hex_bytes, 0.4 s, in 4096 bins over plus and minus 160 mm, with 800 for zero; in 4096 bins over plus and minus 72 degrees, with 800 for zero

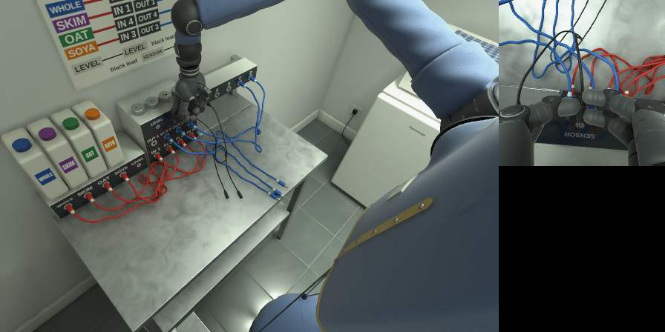R -135 707 791, 0 100 -1, -65 -1 -76, 3, tips 0 -14 158, 15 10 160, -15 13 160. Base. Camera 898, 8 77 63, 100 -10 0

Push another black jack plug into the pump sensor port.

7FB7FF819800800800FFF800800800800800800800800800800800800
